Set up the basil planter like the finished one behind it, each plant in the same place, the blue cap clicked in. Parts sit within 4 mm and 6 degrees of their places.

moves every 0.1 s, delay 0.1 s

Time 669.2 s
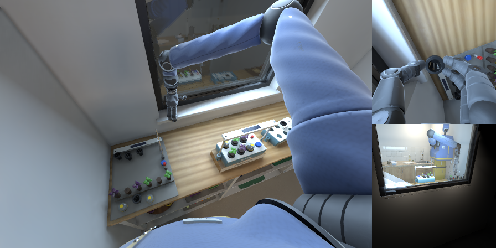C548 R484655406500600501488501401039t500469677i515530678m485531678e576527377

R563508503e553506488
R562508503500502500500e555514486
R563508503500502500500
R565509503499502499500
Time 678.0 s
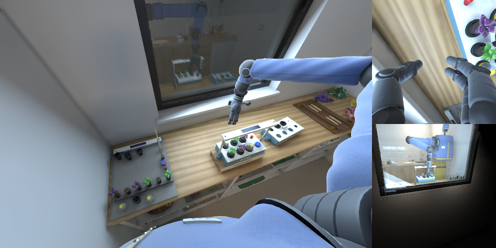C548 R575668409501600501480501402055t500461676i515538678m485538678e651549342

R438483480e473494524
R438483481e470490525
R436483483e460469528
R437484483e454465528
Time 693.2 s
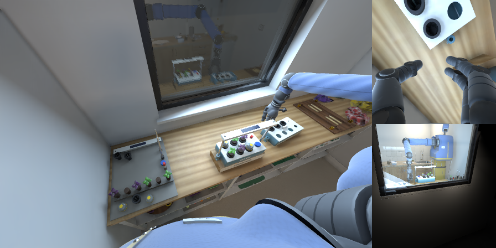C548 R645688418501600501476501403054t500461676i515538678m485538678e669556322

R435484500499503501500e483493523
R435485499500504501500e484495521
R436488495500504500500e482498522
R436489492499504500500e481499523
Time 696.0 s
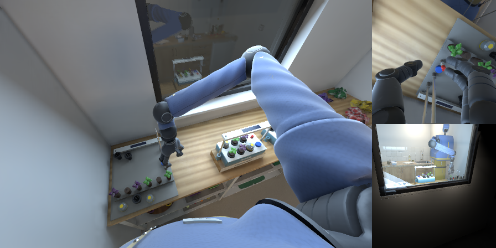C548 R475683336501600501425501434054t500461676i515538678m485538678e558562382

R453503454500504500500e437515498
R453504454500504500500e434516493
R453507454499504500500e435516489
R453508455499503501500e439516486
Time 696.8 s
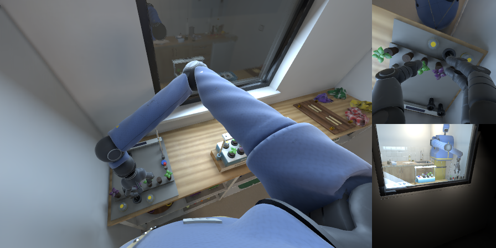C548 R437691299502600500418501443054t500461676i515538678m485538678e500567370

R485524485500501501500e481509491
R494520493
R499514498
R500506499
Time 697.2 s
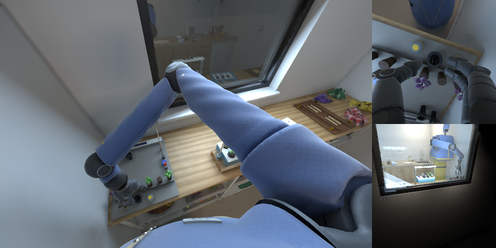C548 R431701294501600500417501445055t500461676i515538678m485538678e493571367

hold
hold
hold
hold
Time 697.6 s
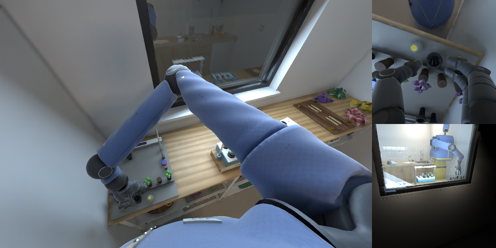C548 R431702294501600500417501445055t500461676i515538678m485538678e493571367

R500500500
hold
hold
hold
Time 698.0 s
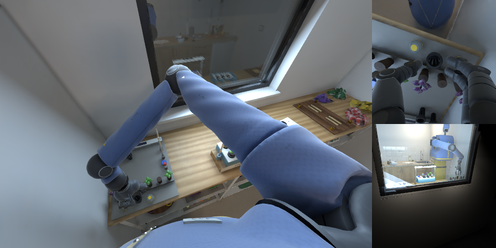C548 R431702294501600500417501445055t500461676i515538678m485538678e494571367

hold
hold
R500500499
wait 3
R501504498
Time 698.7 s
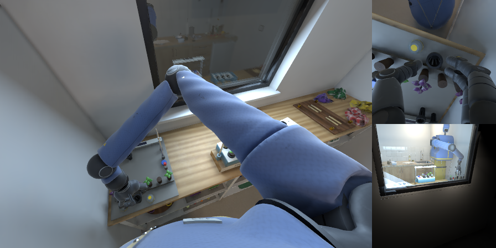C548 R431702294501600500417501445055t500461676i515538678m485538678e494572367

R501510498
R500512499
R500510499t500504500i500495500m500496500
R500507498m500495500
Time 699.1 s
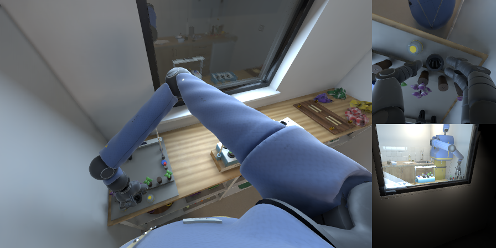C548 R431706294501600500417501445054t500461676i515538678m485538678e494575367

R500505499t500505500i500495500
R499503499t500505500i500494500m500495500
Rt500504500i500494500m500495500
R500499499t500504500i500494500m500495500
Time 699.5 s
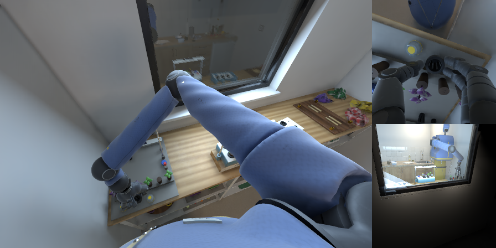C548 R431709294501600500417501444043t500467676i515532678m485532678e494577367

Rt500499500i500499500m500495500
Rt500502500i500498500m500499500
Rt500505499i500496499m500498499
R500498498t500507498m500498499
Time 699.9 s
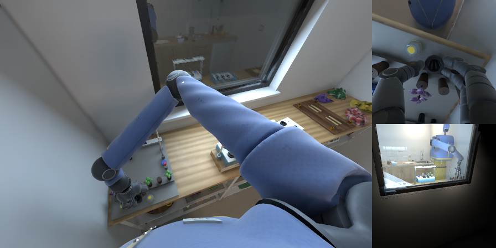C548 R431709294501600500417501445040t500467677i515529679m485530678e494577367

R503489498t500505499
R507479498t500505498m500497499
R514471498t500505499i500495498m500496499e511479508
R520466500t500506499i500494498m500495499e516472511
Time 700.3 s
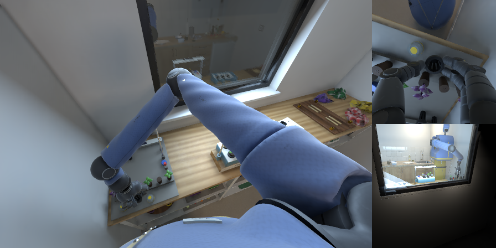C548 R434703294501600500417501445039t500468676i515529679m485530678e496571368

R527462507t500507499e525467514
R532460515t500508498m500494499
R535464530i500494499
R537470542
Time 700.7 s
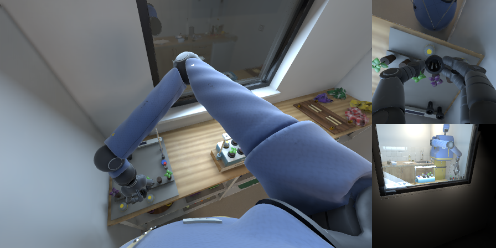C548 R444688297500600501417500444038t500468677i515529678m485530678e505560373

R538478550
R538484553e572478514
R538490552e571480510
R538493552
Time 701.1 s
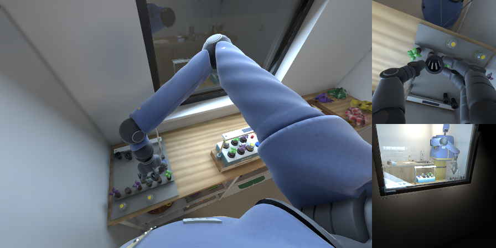C548 R462678320500600500417500444038t500469676i515529678m485530678e541546381

R539495551
R541497551
R543499550e569492495
R545500549e565493491
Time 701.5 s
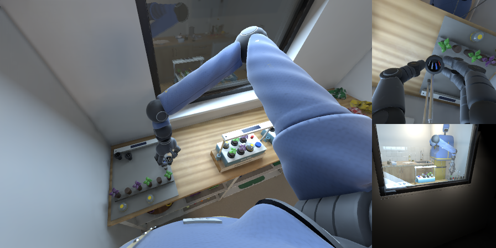C548 R480677343500600500417500444038t500469676i515529678m485530678e571543381

R546499546e564493489
R547499546e562495486
R548499544e559496484
R550500542e556498482
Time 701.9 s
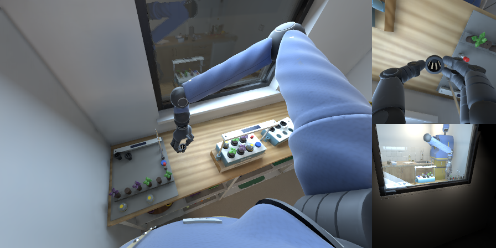C548 R501677363500600500417500444038t500469676i515529678m485530678e597540375

R551497540e555496480
R554500537e550499479
R556500534e549500477
R558500531e548500475
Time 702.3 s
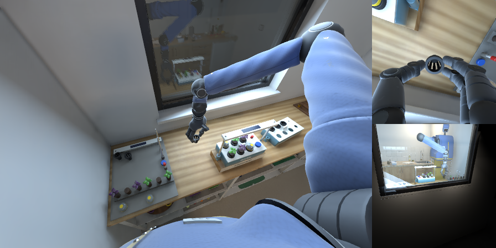C548 R524677381500600500417500444038t500469676i515529678m485530678e619539365

R559499529e545502474
R559499528e549515471
R560500525
R562501524
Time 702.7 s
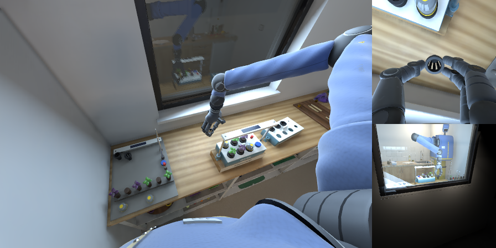C548 R546677392500600500417500444038t500469676i515529678m485530678e634541356

R561500523
R561500522e530502474
R562500521e527500475
R562500520e525503476
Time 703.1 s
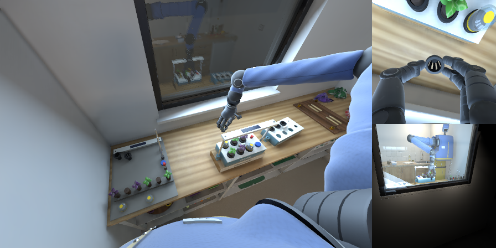C548 R577678404500600500417500444038t500469676i515529678m485530678e652544341

R563500519e522510478
R564501517e524516476
R565501514e520513478
R566501512e516506481
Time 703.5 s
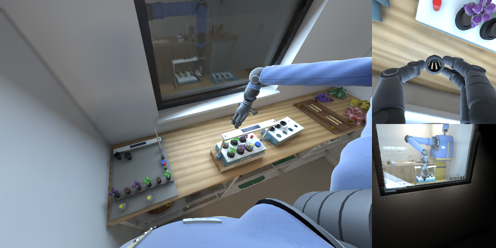C548 R605680412500600499417500445038t500469676i515529678m485530678e662549330

R565501510
R565501507
R566503503
R566502501e511504485
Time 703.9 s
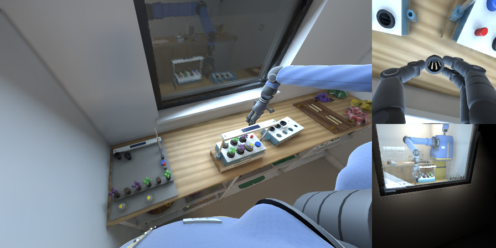C548 R634681416500600499417500444038t500469676i515529678m485530678e669550322

R565502496e509503487
R566502492e510504485
R564503488e510506485
R563504486e509507487
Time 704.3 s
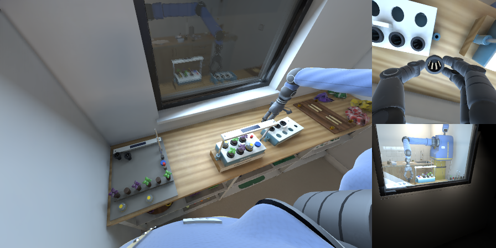C548 R663682414500600500417500444038t500469676i515529678m485530678e674551314

R558504487e506511491
R553505487
R543505489
R534503492
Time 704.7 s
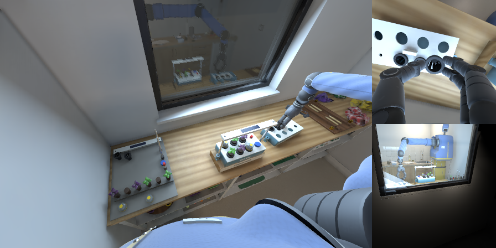C548 R687686409500600500417500445038t500469676i515529678m485530678e677556309

R522505494e498510505
R512504495e497509504
R505502496e497507505
hold
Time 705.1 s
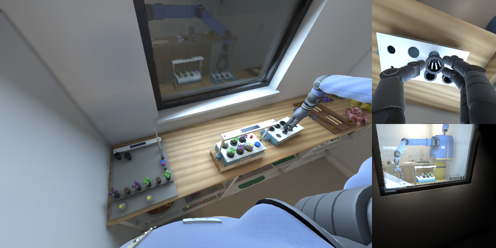C548 R697688407500600500417500445038t500469676i515529678m485530678e677558307

hold
hold
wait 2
R498497499
hold
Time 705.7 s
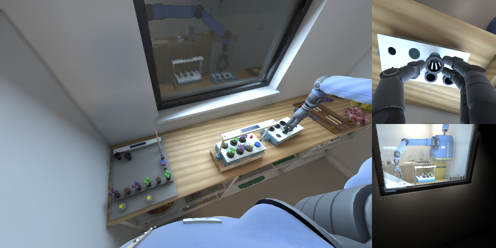C548 R697689407501600500417501445038t500469676i515529678m485530678e677558307

R498497499
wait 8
R499498498
hold
hold
R499497498
hold
R499499498
